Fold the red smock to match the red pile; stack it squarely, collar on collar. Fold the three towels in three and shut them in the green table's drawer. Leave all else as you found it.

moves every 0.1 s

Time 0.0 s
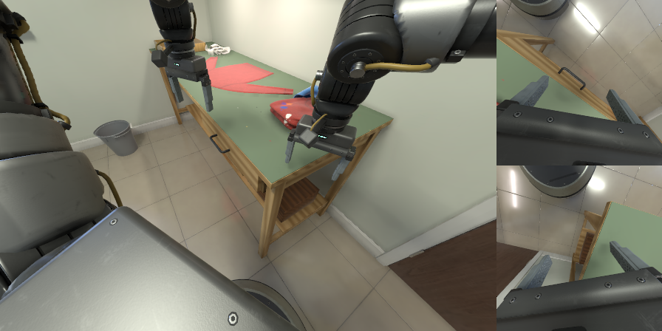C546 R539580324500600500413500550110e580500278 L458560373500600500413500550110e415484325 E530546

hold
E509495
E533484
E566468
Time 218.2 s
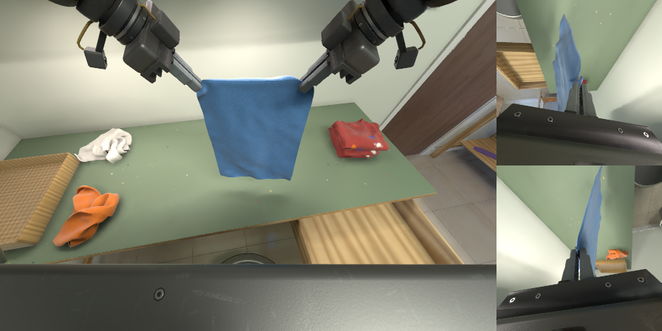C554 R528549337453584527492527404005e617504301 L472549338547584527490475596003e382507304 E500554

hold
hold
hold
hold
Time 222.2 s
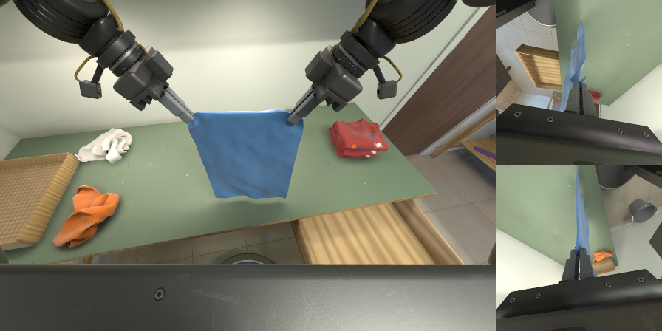C554 R523561326453588504492500400005e615511307 L467561326548588503490502599003e376515304 E500554

R500521519501500497500e493506509 L500521519501499503500
R500523520501500497500e492506509 L500523521501499503500
R500524522500500497500 L499524523501500504500
R501527524500500496500 L499526524501500504500
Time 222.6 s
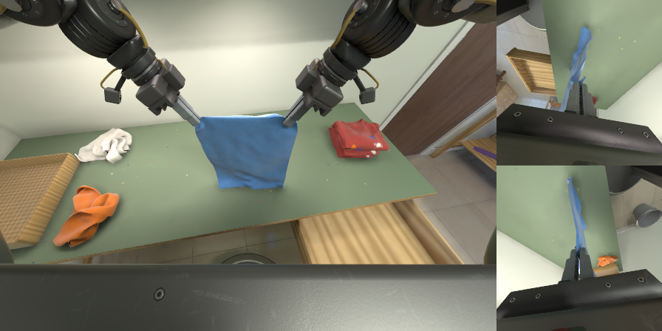C554 R523570333456590505492501400005e612514311 L467570334544590504490500599003e380518309 E500554

R501527526501501496500 L500527525501499504500
R501528526501501496500 L500527525500499504500
R500527525501500496500 L500528525500500504500e513508512
R501527525500500496500 L500527526501500504500
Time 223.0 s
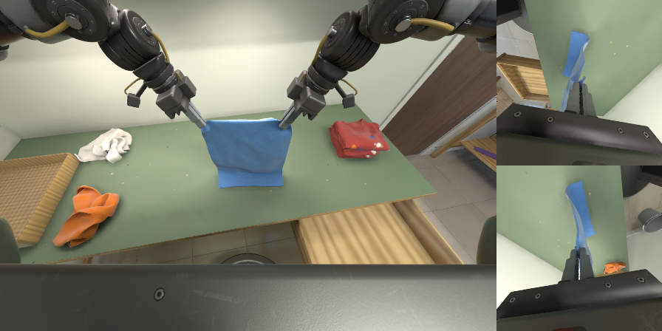C554 R523581343461592505491502400005e607519316 L467581344539592505490499599003e385522314 E500554

R501527526501500496500 L500527526501499504500
R501528526501501496500 L500527526501499504500
R500527525501501496500 L500528525501499504500
R500527525501501496500 L500528525501500504500
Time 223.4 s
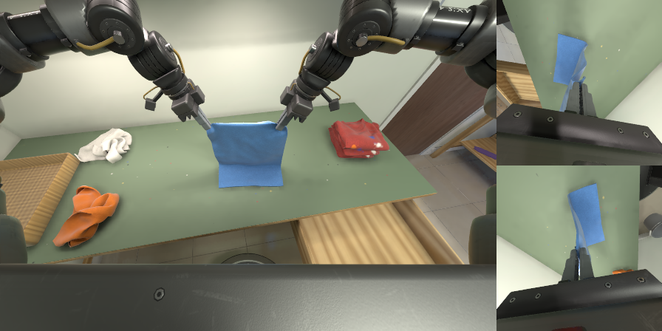C554 R523592353466594506491503400005e601524320 L467592354534594506489498599003e391527319 E500554

R500527525501500496500 L500527525501500504500
R500527525501500496500e481509510 L500526525501499504500
R501526525501500497500 L500526525501499503500
R501526526501501497500 L500526526501499503500
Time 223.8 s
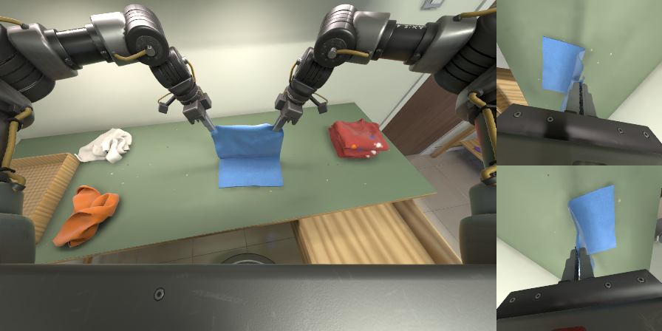C554 R523602363471595507491505400005e594528324 L467602364529595507489497599003e398531323 E500554

R501526526501501497500 L500526526501500503500
R500526526502501497500 L500526525502500503500
R500526525502500497500 L500526525502499503500
R500526525502500496500 L500526525502499503500
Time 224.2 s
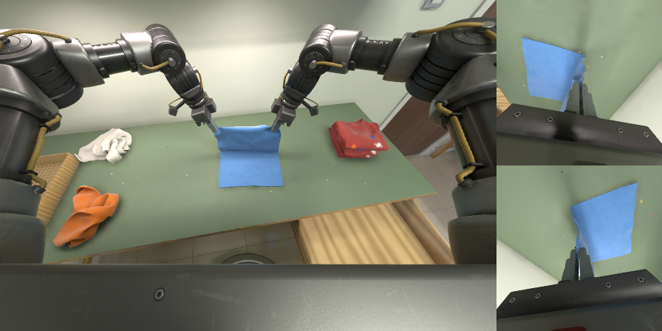C554 R523613373474596508491506401005e587534328 L467613374526596508489495599003e405537327 E500554

R500525525 L500526525501499503500
R500526525501501497500 L500526525501500503500
R500524524501501497500 L500524524501500503500
R501517516 L501516516
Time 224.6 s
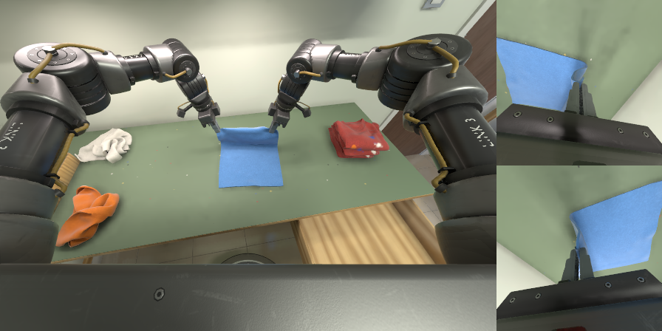C554 R523623383478597509491507401005e577540331 L467623384522597509489493599003e415542330 E500554

L500506507501499501500
R501500500501500499500
hold
hold
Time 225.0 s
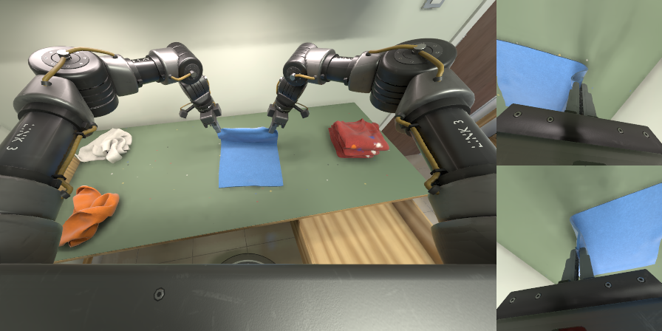C554 R523624385480597510491509401005e575541331 L467625386521597510488492599003e417543331 E500554

hold
hold
hold
hold
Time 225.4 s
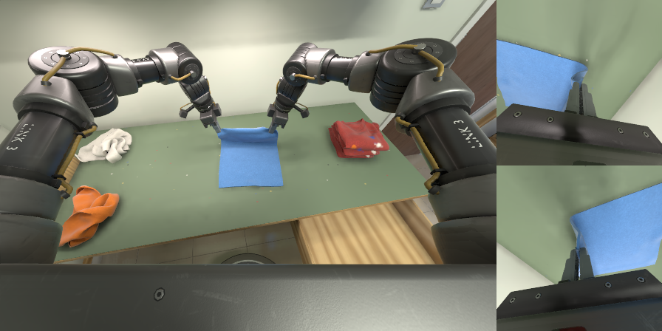C554 R523625385480597510491508401005e575541331 L467625385521597510488492599003e417543331 E500554

hold
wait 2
R500501499 L500501498
R500507495496499500500 L501508492495499501500
R501515490491498499500 L501515486490498501500e513505503
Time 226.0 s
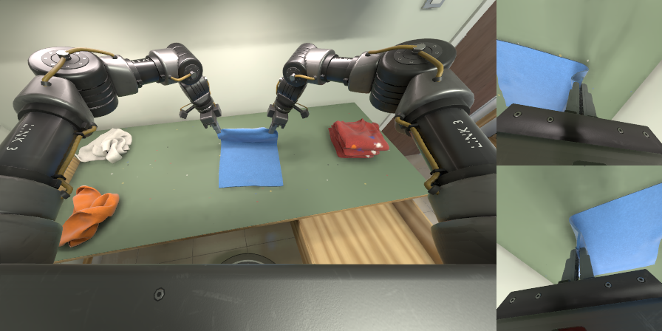C554 R523625384480598509491507401005e574541331 L467626385521597508488494599003e417544331 E500554

R501521488487497498500 L501520483487497501500
R501522487487497498500 L501521483487497501500
R500521487488498498500 L501521483488498501500
R501521486489499498500 L500521484489499501500
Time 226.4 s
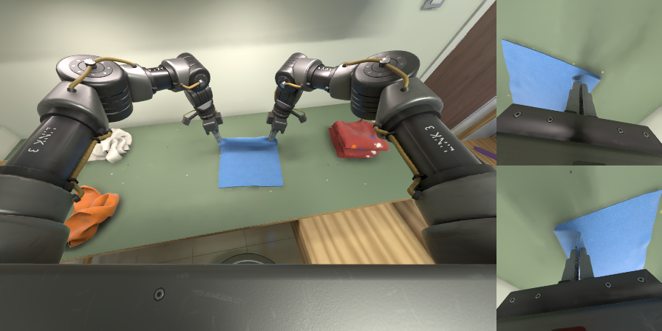C554 R524634379482598492494491401005e565547332 L468634378519598493485510598003e424548332 E500554

R501521487489500498500 L501521486489500501500
R501520488490500498500 L500520488489500501500
R500517490492500499500 L501518490492501501500
R500515492494500500500 L500515491495500501500
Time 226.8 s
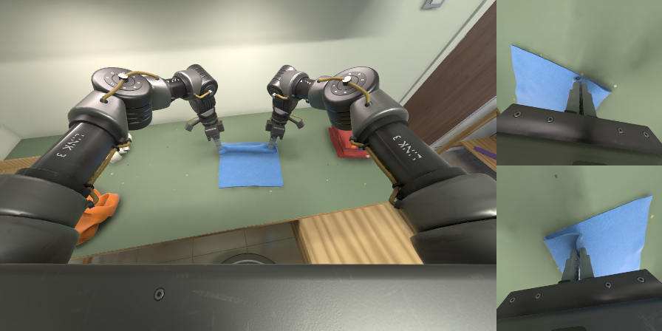C554 R524641375484596479494478403005e554554331 L468642373518596480485523596003e433554332 E500554

R500513492496500500500 L500513492496500501500
R500511493496500499500e492507499 L500510494496500500500
R500507496e495503499 L500507496
Re497501499 L500503498
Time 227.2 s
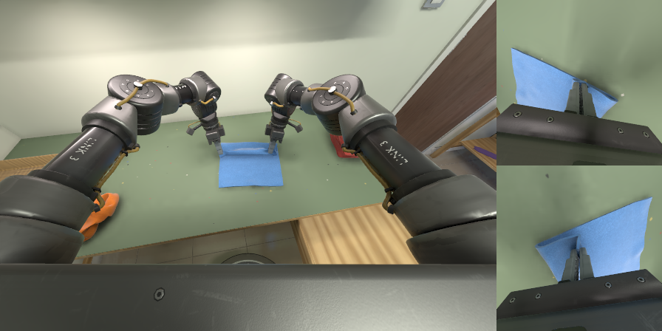C554 R524645373484595474494473404005e550557331 L468645371518595475485528595003e436557332 E500554

hold
hold
hold
R500501498501500501514 L500501498501500500514
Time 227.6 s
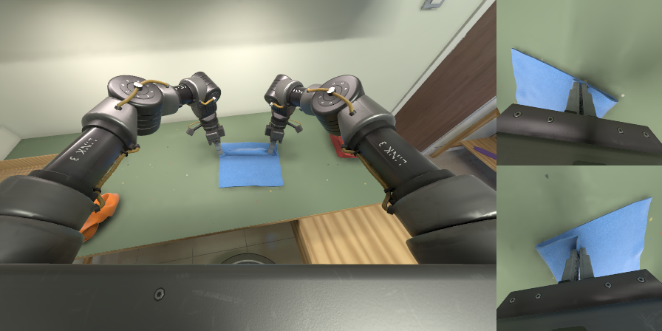C554 R524646373484595474494473404005e550557331 L468646371518595475485527595003e436557332 E500554

R500500497502500501517 L499500497502500500519
R501499496502500501500 L499499495502500500500
R500498495503500500500 L500499495502500500500
R500498491503500500500 L501499492502500500500
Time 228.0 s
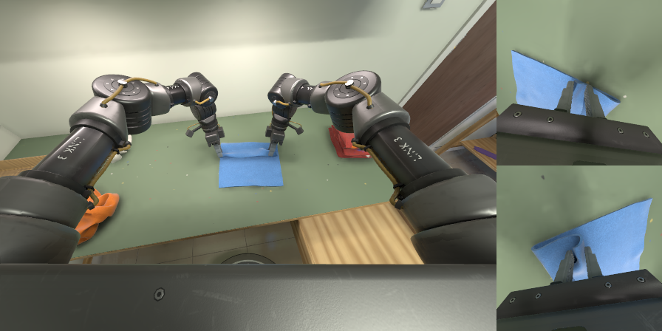C554 R524646371484596477494476403022e557555332 L468646369518596478485525596022e430557332 E500554

R500499487503500500500 L501500487503500500500
R501500485503500500500 L501500484503500500500
R500500484503500500500 L500500484504500500500
R500500484503500501500 L501499484503500500500
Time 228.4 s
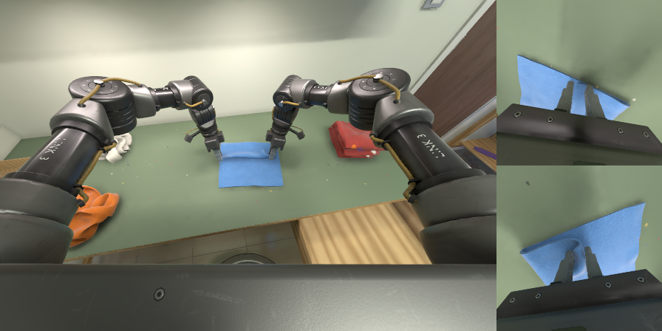C554 R524645365484597482494480402022e568554332 L468646363518597483485520597022e420557331 E500554

R501500484503500501500 L501500483503500500500
R501500483503500500500 L501500483503500500500
R501499483503500500500 L501499483503500500500
R503491480504500500500 L502491480504500500500
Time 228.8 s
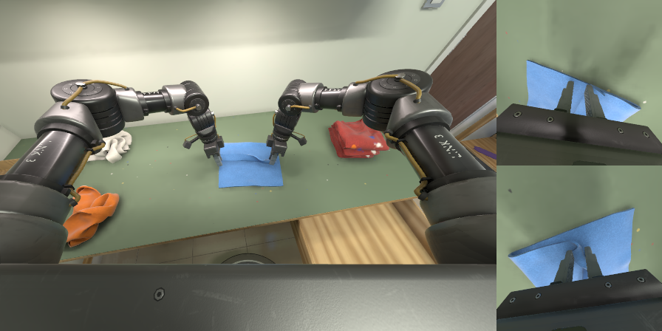C554 R524645359484598486494485401022e577553331 L468645357517598487485516598022e412557330 E500554

R507482477505500501500 L503483476505500500500e480489496
R509476474506500501500e536489492 L505476474506500500500
R510476472507499500510 L506476473506501500510
R509482470506497499500 L506482470506503501500
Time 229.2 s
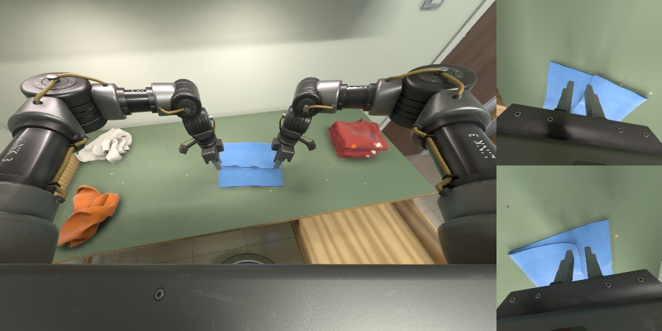C554 R528637349483598495495494400022e590550329 L470637347517598495485507599024e405553328 E500554

R508489467505495498520 L507489467505506502520
R509494464504494498500 L507493464505509502500
R510494465504494498500 L508494465504509502500
R507496476 L506496476503506501500e507481502
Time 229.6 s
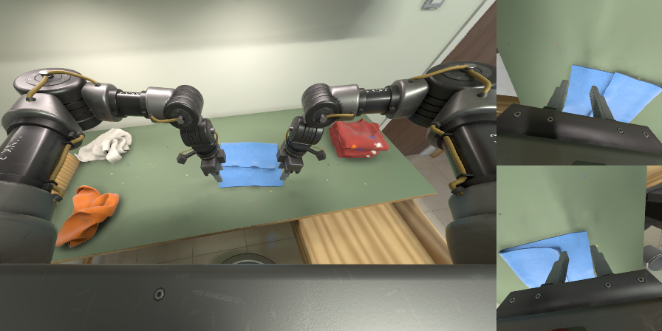C554 R531634335486599500502500400042e597547326 L473634334515599500496500600042e404551328 E500554

R502498489501498499500 Le507484501
hold
hold
L499499501
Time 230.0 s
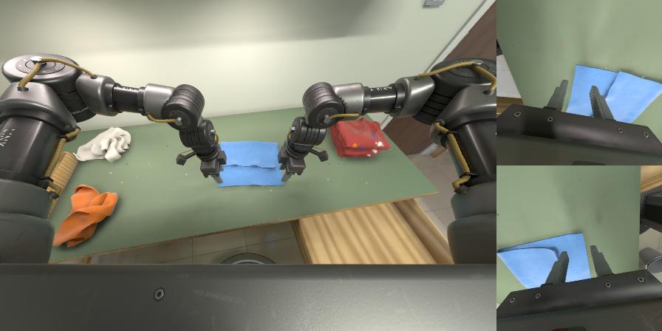C554 R531632334486599500503500400042e598546326 L473632332514599501497500600042e406545328 E500554

hold
R499501502500501500505 L500501502500500501506
R493506512500506499500 L502506515500500502500
R487511524500511497510 L503513530501500503508
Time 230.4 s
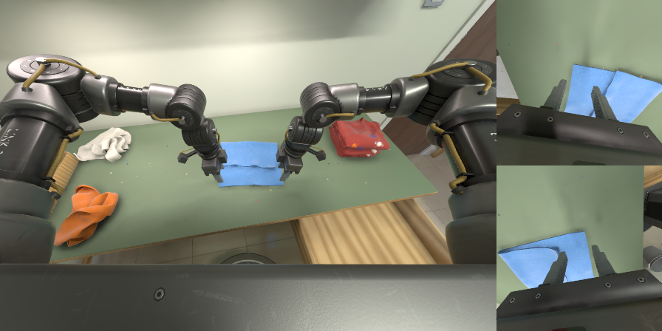C554 R530633337487599501498500400052e596546327 L474634336513599501497500600054e407545329 E500554

R483515531501515496500 L503517539502500504500
R481515533502516496500 L502518541502500504506
R481515532502516496500 L502516541503500505500
R483514530502515496500 L503516538503500504500
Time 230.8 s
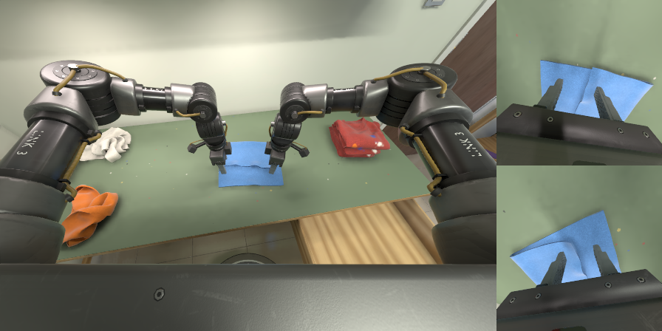C554 R523639350493600504478502403052e584550330 L475640352507600503497497600060e415549331 E500554

R489513520501510498500 L502514524502500503500
R496512509 L501512511
R500512501 L500509502
R500511499 L501508499
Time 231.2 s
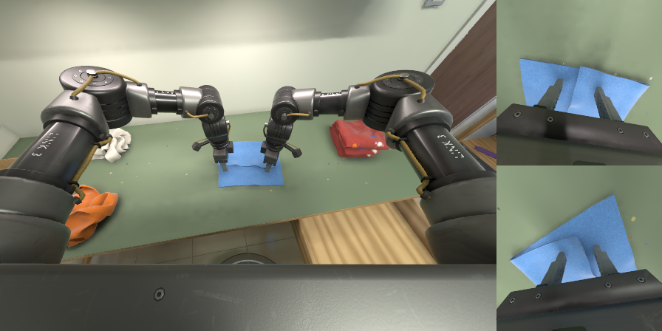C554 R521644353495600505471503404052e578554331 L475645356505600504497496600060e420552331 E500554

R500511499 L500509499
R499511500 L500509500
R500508500 L500506501
hold
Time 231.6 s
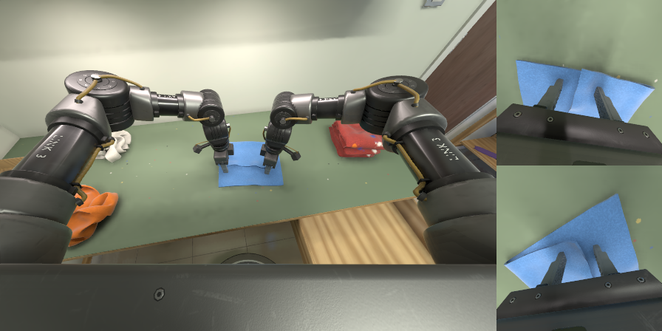C554 R521647354495600505472504404052e577556331 L475647356505600504497496600060e420554332 E500554

hold
hold
R501501502500500500508 L500502502500500500506
R501501504499500500516 L500502503500500500512
R502501506 L500502505e503496500
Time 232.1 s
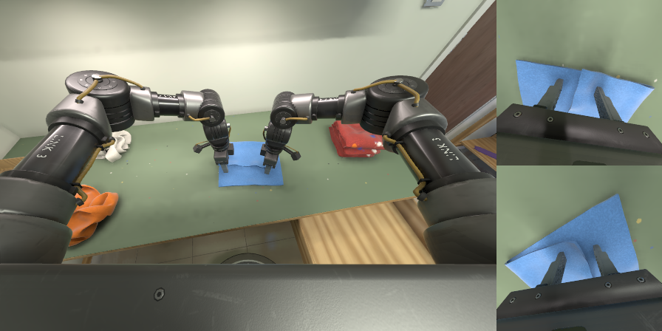C554 R521647354495600505472504404059e577556332 L475647357505600504497496600062e421554332 E500554

R502502506499500500518 L499502505500500500517e503497501
R502502506 L499502505
R502502505499500500508 L499502504499500500506
R502501507 L499502506
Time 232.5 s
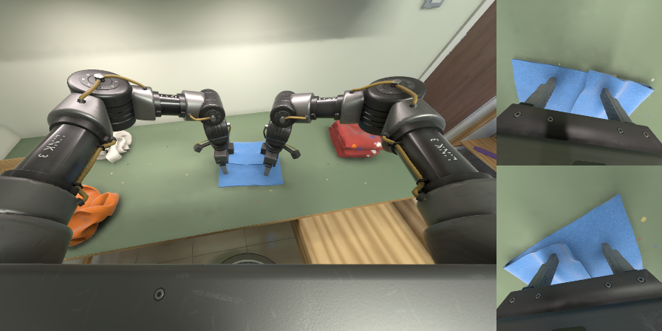C554 R521648356495600504472503404084e577557332 L475648359505600504497496600085e422554332 E500554

R502502507499500500509 L500502505499500500506
R503501507 L500502506
R503501506500500500508 L500502505500500500506
R503501506 L499502505
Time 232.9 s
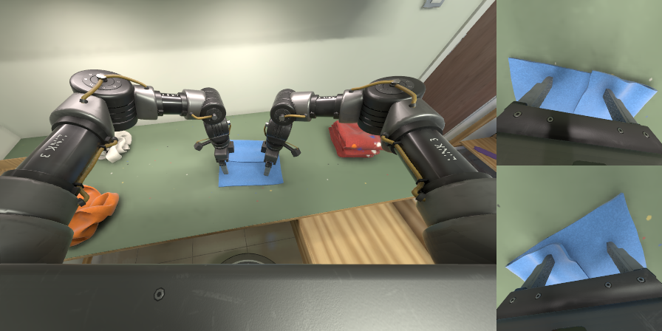C554 R522648358495600504472502404101e576557332 L475648360505600503497497600096e423554332 E500554

R503502506499500499509 L499502505500500500507
R503501507 L499502506
R502501506 L499502505
R502501505
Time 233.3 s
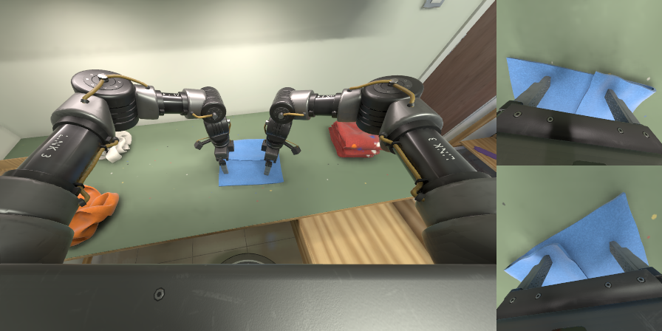C554 R522648360495600503472502404109e575556332 L475648361505600503497497600103e423554332 E500554

hold
L499502502500500500500
hold
hold
R502490501 L499490502
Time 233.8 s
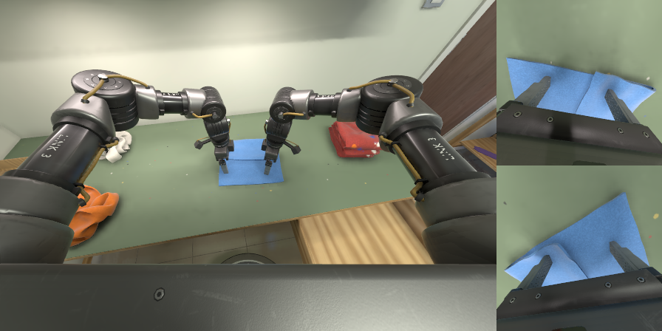C554 R522648360495600503472502404109e575556332 L475648361506600503498497600103e423554332 E500554

R502480499499500500490 L499480500500500500490
R505479489499496501483e513482499 L498479488500500500490
R508486477500492501467 L498486473499500500469
R511490469500489500500 L497490465
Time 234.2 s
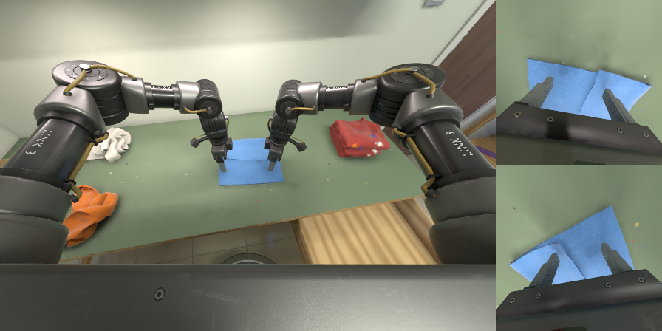C554 R525640354494600503479501402076e580550331 L474640355506600503498498600093e419549331 E500554

R511491468500489500479 L497491464499500499464e484494497
R511493469499488500500 L496493465498500499500
R511493468499488501480 L497494465498500499464
R511494468499489501500 L497495465
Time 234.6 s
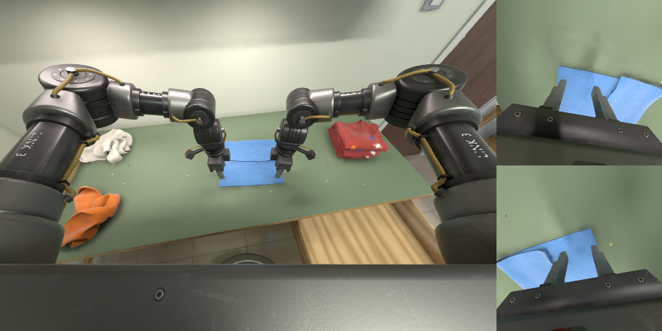C554 R529640342493600501494501400042e588550329 L473640341507600501497499600042e414550330 E500554

R511493470499489501500 L497493467499500500500
R507495480 L498494478499500500500
hold
hold
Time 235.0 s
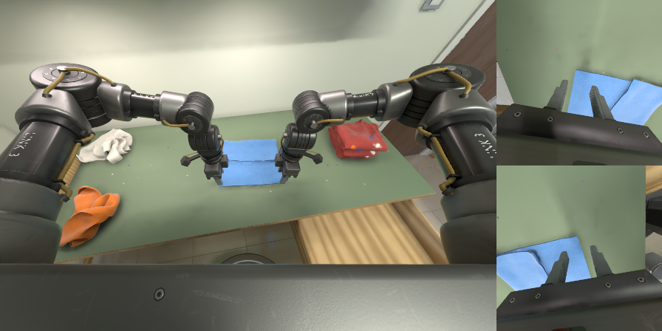C554 R531638336493600500502500400042e592549328 L472638334507600501497500600042e411550330 E500554

R500501501
hold
R500503500500499500504 L500503499500500500504
R500509502501499500500 L500509500
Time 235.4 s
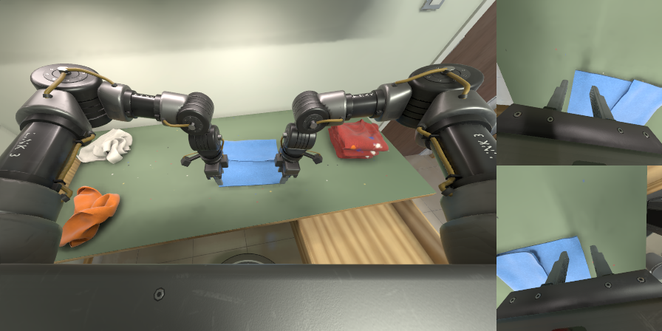C554 R531639336493600500503500400046e592549328 L472639334507600500497500600044e411550330 E500554

R500514504502499500500 L500515501501499500500
R500516504 L500516502502499500500
R500516504502499500500 L500516502
R500516503 L500516502502500500500
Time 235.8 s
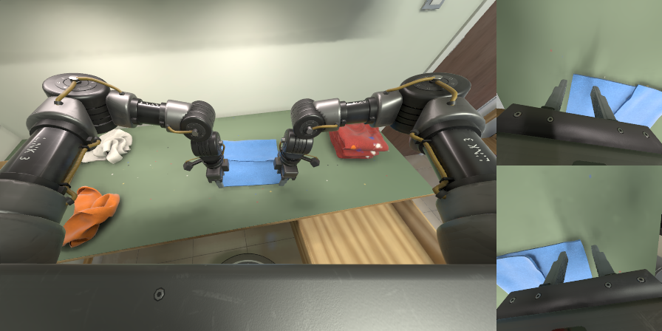C554 R531645337493600502504502400046e592553328 L472645335507600502496498600046e411554330 E500554

R500516504502500500500 L500516501502499500500
R500515504502500500500 L500516501
R500513503 L500512501
L500507501501500500500
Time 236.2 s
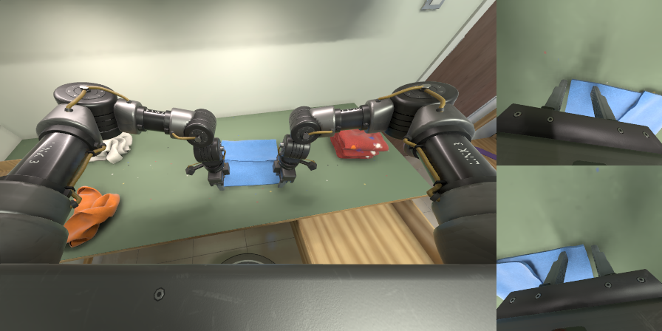C554 R531651339493600504504504400045e591558328 L472651335507600504496497600045e412559330 E500554

hold
hold
hold
R500501502500500500495 L500501501499500500495
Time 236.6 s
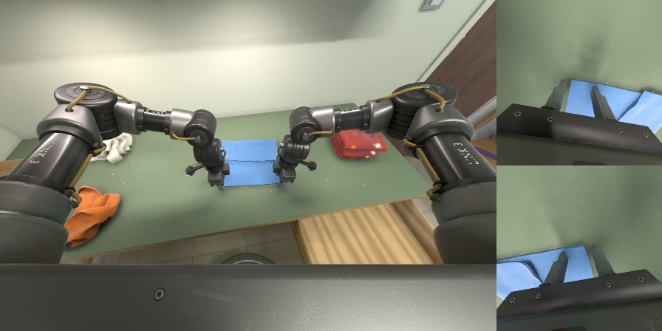C554 R531651339493600504504505400046e591558328 L472651336507600505496496600046e412559330 E500554

R500501503500500500489 L500501502499500500489
R500501504 L500502504
R500501504500500500483 L500502504500500500487
R500501503 L499501503
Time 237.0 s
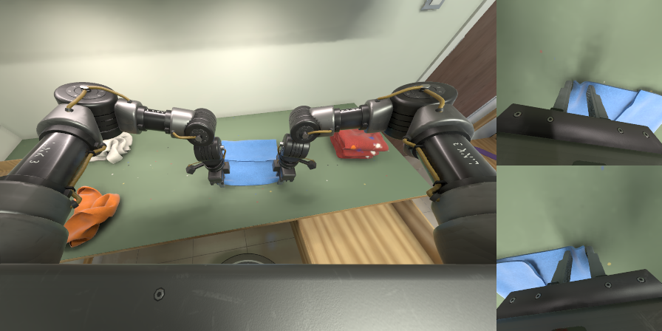C554 R531651340493600505504505400028e591558328 L472651337507600505495495600029e412559330 E500554

R500501502500500500495 L500502502500500499494
R500501503 L500502503
R500501503499500500494 L500502503499500500494
R500501504 L500502504
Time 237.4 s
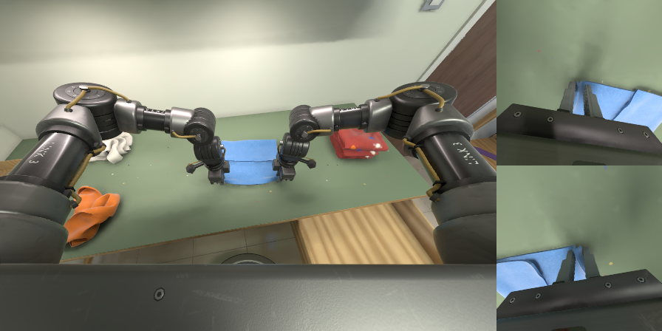C554 R531651341493600505504505400017e591558328 L473651338507600505495496600016e412559330 E500554

R500501504500500500495 L500502503499500500495
R500501504 L499502504
R500501503500500500496 L499502503500500500496
R500501504 L499502504500500500500
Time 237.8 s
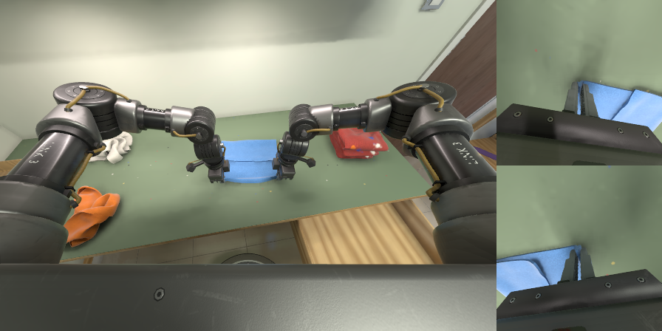C554 R531651342493600505504505400007e590558329 L472651339507600504496496600007e412559330 E500554

R500501504499500500495 L500502504
R500501504 L500502505
R500501504 L500502504
hold
